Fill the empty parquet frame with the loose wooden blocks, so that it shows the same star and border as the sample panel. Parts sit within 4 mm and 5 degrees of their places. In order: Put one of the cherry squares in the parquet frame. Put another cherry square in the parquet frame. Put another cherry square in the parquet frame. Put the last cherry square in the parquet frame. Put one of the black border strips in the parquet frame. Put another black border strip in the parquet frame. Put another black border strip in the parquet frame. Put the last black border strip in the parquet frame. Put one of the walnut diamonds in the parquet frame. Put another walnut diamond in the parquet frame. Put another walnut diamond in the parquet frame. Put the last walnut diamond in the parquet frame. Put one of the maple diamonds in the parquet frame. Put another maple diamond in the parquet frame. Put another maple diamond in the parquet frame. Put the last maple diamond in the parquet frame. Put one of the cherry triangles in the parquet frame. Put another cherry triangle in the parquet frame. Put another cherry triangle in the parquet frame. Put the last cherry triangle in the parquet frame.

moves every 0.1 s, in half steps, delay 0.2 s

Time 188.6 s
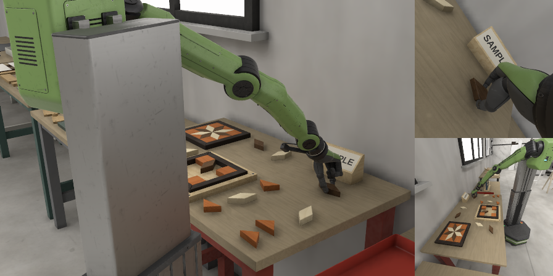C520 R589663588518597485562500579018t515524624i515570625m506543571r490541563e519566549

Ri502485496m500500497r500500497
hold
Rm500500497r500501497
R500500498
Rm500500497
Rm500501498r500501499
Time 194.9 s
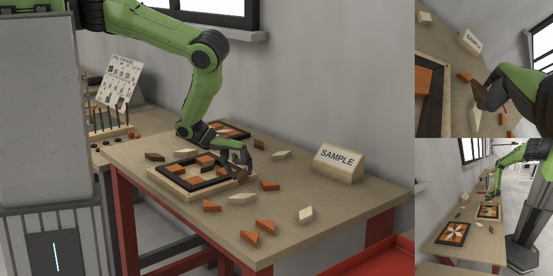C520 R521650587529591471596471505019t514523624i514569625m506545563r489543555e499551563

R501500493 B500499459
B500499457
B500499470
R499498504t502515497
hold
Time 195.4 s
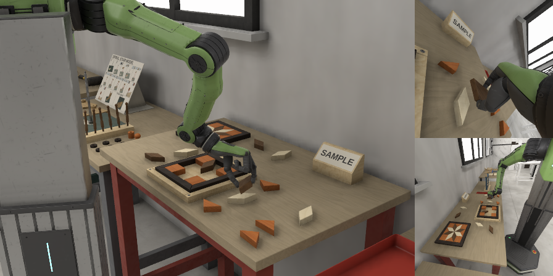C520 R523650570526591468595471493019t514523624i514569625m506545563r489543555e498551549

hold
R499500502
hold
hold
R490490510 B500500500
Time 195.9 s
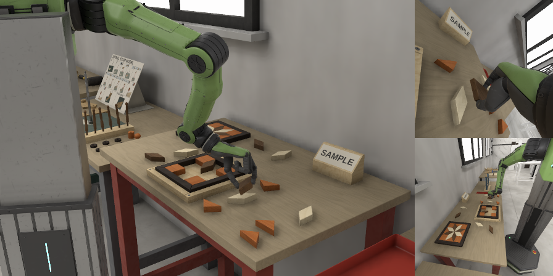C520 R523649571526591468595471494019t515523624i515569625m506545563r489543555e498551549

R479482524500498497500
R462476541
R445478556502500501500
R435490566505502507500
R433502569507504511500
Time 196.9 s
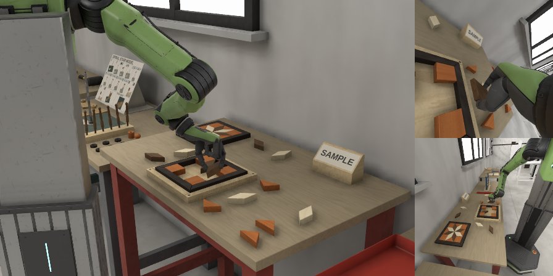C520 R496646598514595473598482488019t515523624i515569625m506545563r489543555e488571552

R440526563505508519500
R457528545503506515500
R475526526503506510500
R490516510
hold
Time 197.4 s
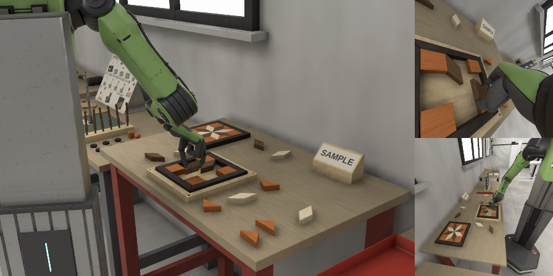C520 R482652612499597476598497481019t515523624i515569625m506545562r489543555e476587559

hold
R500502500
R498506499500498503500
R498508499500496503500
R500510497500496503500
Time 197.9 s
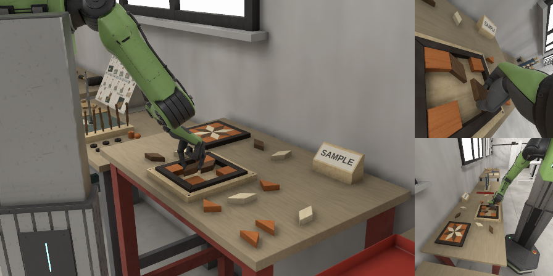C520 R482654612498597477598498481019t515523624i515569625m506545562r489543555e475588559

R501510498
R500512500
R499512502500500503500
R499512502
R500510500
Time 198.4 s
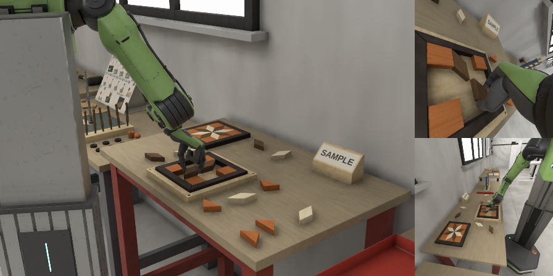C520 R482657612496597477598500482019t515523624i515569625m506545562r489543555e474588558

R500510500
R500510500
R500510500500500503500
R500508500
R500502500500500500500
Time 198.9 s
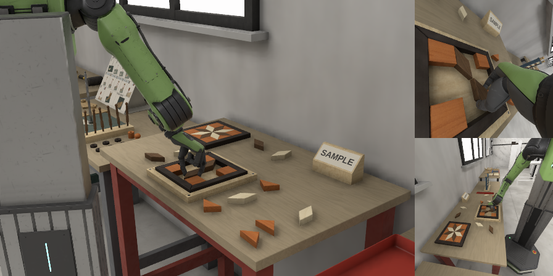C520 R482660612495597477598501482019t515523624i515569625m506545562r489543555e473589558

hold
hold
Rt500513497i502489497
Rt500505499i501496499
Rt500499500i500501500
Rt501498500i500502500
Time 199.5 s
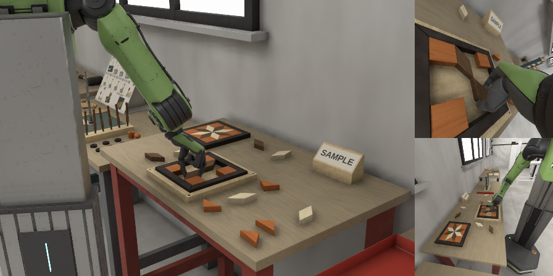C520 R482660612494597477598501482019t514523624i515569625m506545562r489543555e473589558

Rt501497500i500502500
Rt500496500i500503500
Rt500495500i500505500m500499505r500498504
Rt500497500i500504500m500499506r500499505
Rm500500506r501499505
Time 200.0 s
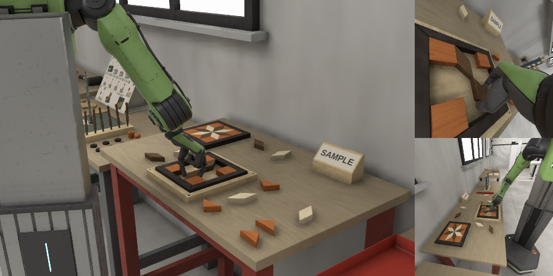C520 R482660612494597477598501482025t515519624i515573625m506545563r489543555e473589558

Rm500500506r501499506
Rm500499505
Rm500499504r500499504
hold
Rm500500501r500499502
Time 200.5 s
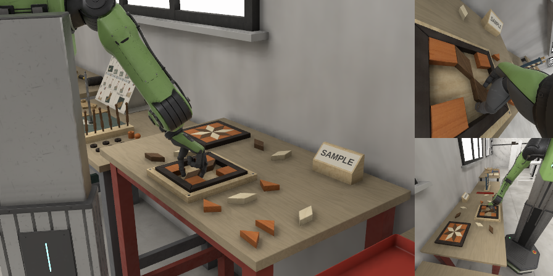C520 R482660612494597477598501482028t515517624i515577625m506544572r490541564e473589558

Rm500500501
hold
R498488499
R499472502500500497500
R510456516497492495500
R522448533493484492500t500497500i500503500
R539458557492478494500
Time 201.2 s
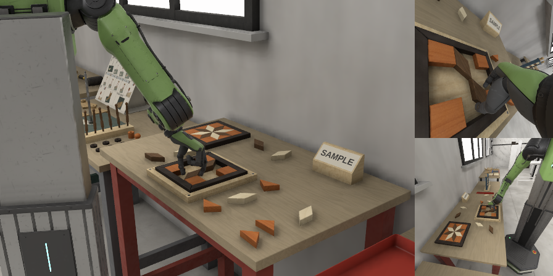C520 R482656612496597477599500483028t515517624i515577625m506543574r490540566e475588559

R553474575491474495500
R561486584490474497500
R564492584491476498500
R565492582494478498500
R566490581496478499500
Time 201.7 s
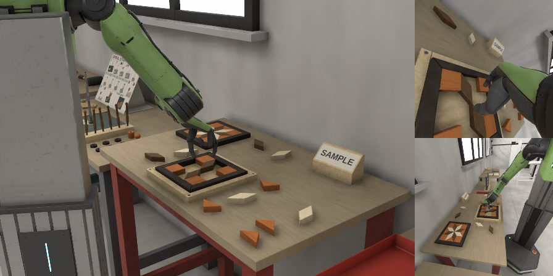C520 R495648630507595469600495505032t515514624i515579625m506543574r490540566e482587574

R566488581496476499500
R566488581496476499500
R565484579496476499500
R565482579496474499500
R566482578497474500500
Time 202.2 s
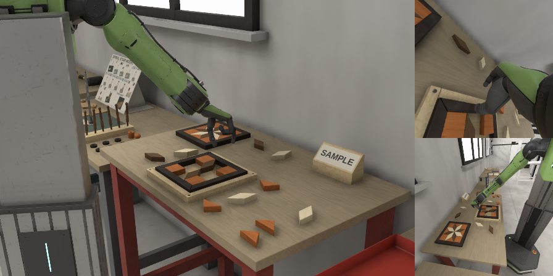C520 R513645652514593466596495526032t515514624i515579625m506543574r490540566e484586590

R566482578497474500500
R566480578497474500500
R566476578497474500500
R564474574497474500500
R561474568500476500500
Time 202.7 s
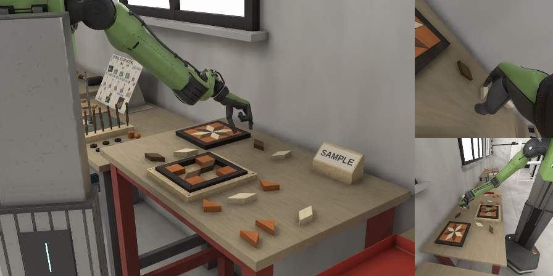C520 R531640674521592466588498548032t515514624i515579625m506543574r490540566e484582608

R547476553501480498500
R531482535502486497500
R515490517
R505496507501498498500
hold
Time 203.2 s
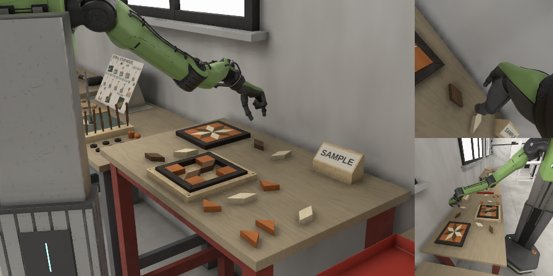C520 R544634688527591470578498563032t515514624i515579625m506543574r490540566e483577620

hold
R498502499500500500500
R498508499e500510497
R498524499e501524498
R500540500e500538500
R499550502e499544502
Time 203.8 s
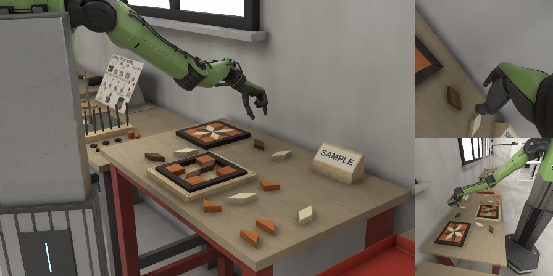C520 R544635689527592470577498563032t515514624i515579625m506543574r490540566e483579620

R499554502e499546502
R499550502e499546502
R500544500e500544500
R500532500e502542497
R500516500e502528497
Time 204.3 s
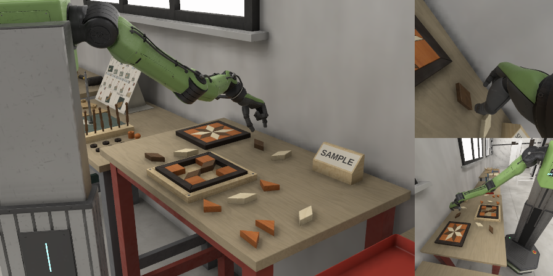C520 R544649689527592470577498563032t515514624i515579625m506543574r490540566e483592620

R500504500
hold
hold
hold
R500514500502500501500
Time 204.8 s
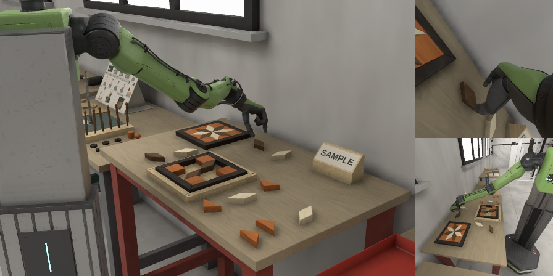C520 R544652689527591470577498563032t515514624i515579625m506543574r490540566e483595620

R500528500502498504500
R498538499502498504500
R498540499502498504500
R500534500502500504500
R500524500502500504500
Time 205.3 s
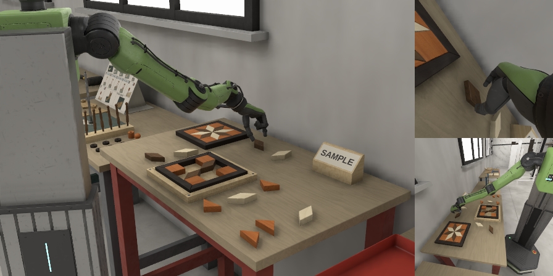C520 R544659688525592471577499564032t515514624i515579625m506543574r490540566e482596622

R500514500
hold
hold
Rt500505500i500496500
Rt500513500i500488500
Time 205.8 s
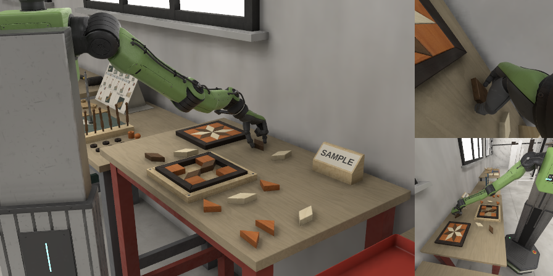C520 R544663689523593472577500564032t515514624i515579625m506543574r490540566e480596624

Ri500488500
Rt500501500i500498500
Rt501503499i501495499m500500499r500501499
Rt501510498i502489498m500500497r500500497
Rt501515497i502485497
Rm500500497r500500497
Rt501516496i502485496m500500497r500500497
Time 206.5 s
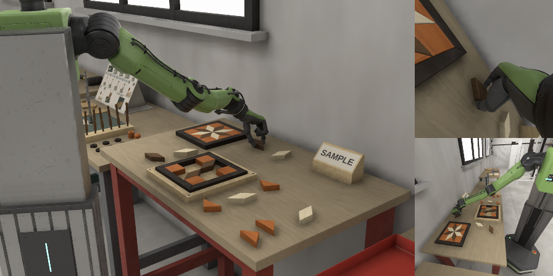C520 R544663689523593472577500564019t515523624i515570625m506544572r490540564e480596624

Rm500500497r500500497
Rm500500497r500500497
Rm500500497r500500497
hold
Rm500500497r500501498
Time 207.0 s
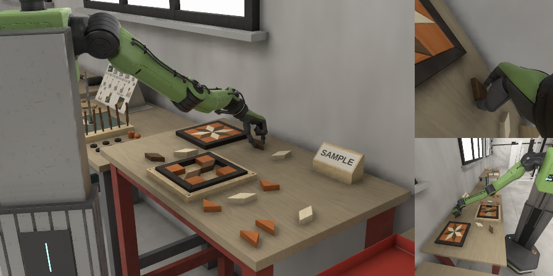C520 R544663689523593472577500564018t515524624i516570625m507544568r490540560e480596624

R502500501
hold
Rm500501498r500501499
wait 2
R498486499500500497500r500501499
R497472500498500496500
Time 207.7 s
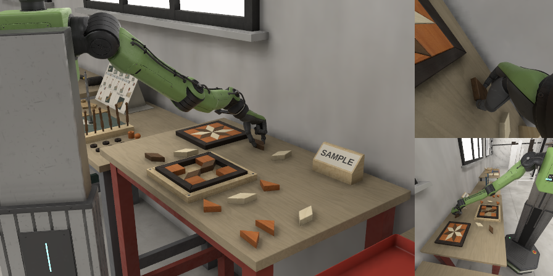C520 R544663689523593472577500564018t515524624i516570625m507545563r490542557e480596624

R494458498499498492500
R485450496499496489500
R470452489500492487500
R460460483501488488500
R444470474501486488500
